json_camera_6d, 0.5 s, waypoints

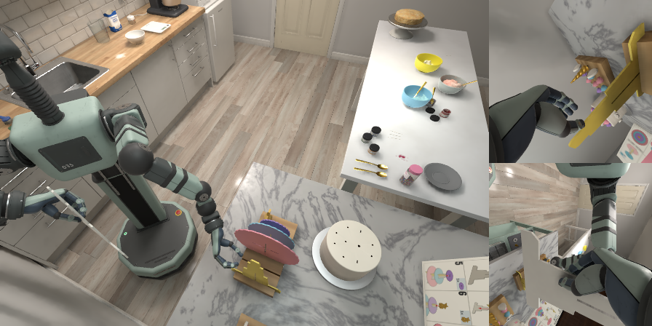R -430 139 642, 67 66 35, 36 -70 62, 0, tips 13 32 104, 18 44 106, 4 43 104, -11 41 102. L -23 312 801, 88 46 -9, 46 -79 40, 19, tips 12 -23 105, 18 -55 105, 3 -55 105, -10 -55 102. Base. Camera 1024, -3 -62 -79
{"right": {"position": [-0.430, 0.139, 0.642], "rotation": [-0.651, 0.291, 0.701, 0.358, -0.697, 0.621], "gripper": 0.000, "thumb": [0.013, 0.032, 0.104], "index": [0.018, 0.044, 0.106], "middle": [0.004, 0.043, 0.104], "ring": [-0.011, 0.041, 0.102]}, "left": {"position": [-0.023, 0.312, 0.801], "rotation": [-0.117, 0.397, 0.910, 0.457, -0.792, 0.404], "gripper": 0.019, "thumb": [0.012, -0.023, 0.105], "index": [0.018, -0.055, 0.105], "middle": [0.003, -0.055, 0.105], "ring": [-0.010, -0.055, 0.102]}, "base": [0.000, 0.000, 0.000]}

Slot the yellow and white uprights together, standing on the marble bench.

{"right": {"position": [-0.429, 0.139, 0.641], "rotation": [-0.650, 0.291, 0.702, 0.358, -0.698, 0.621], "gripper": 0.000, "thumb": [0.012, 0.049, 0.097], "index": [0.016, 0.032, 0.101], "middle": [0.004, 0.040, 0.103], "ring": [-0.010, 0.038, 0.101]}, "left": {"position": [0.015, 0.331, 0.797], "rotation": [-0.111, 0.391, 0.914, 0.455, -0.797, 0.397], "gripper": 0.019, "thumb": [0.012, -0.023, 0.105], "index": [0.018, -0.055, 0.106], "middle": [0.003, -0.055, 0.106], "ring": [-0.010, -0.055, 0.102]}, "base": [0.000, 0.000, 0.000]}
